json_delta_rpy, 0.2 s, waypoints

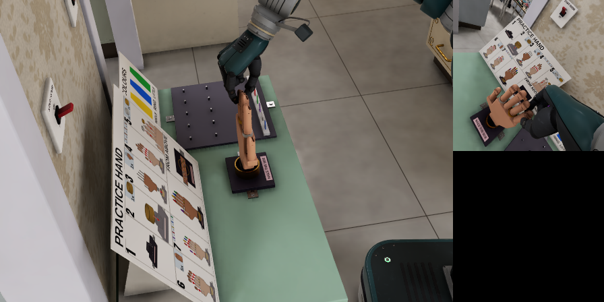R 565 -4 200, 4 -1 -100, 83 56 3, 3, tips 16 35 124, 16 60 125, 7 45 63, -10 43 56, -22 41 51. Base. Camera 527 902 905, 6 -72 -69, -100 -3 -6

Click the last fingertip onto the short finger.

{"arm": {"position": {"x": -0.1, "y": 0.0, "z": 0.2}, "rotation": {"roll": -0.1, "pitch": 0.1, "yaw": 0.0}, "grip": 0.05, "thumb": {"thumb_x": 0.1, "thumb_y": -2.3, "thumb_z": 0.3}, "index": {"index_x": -0.1, "index_y": 1.9, "index_z": 0.3}, "middle": {"middle_x": 0.0, "middle_y": 0.0, "middle_z": -0.1}, "ring": {"ring_x": -0.1, "ring_y": 0.3, "ring_z": -0.3}, "little": {"little_x": 0.8, "little_y": -0.9, "little_z": 0.1}}, "base": {"forward": 0.1, "left": 0.0, "turn_left": 0.0}}
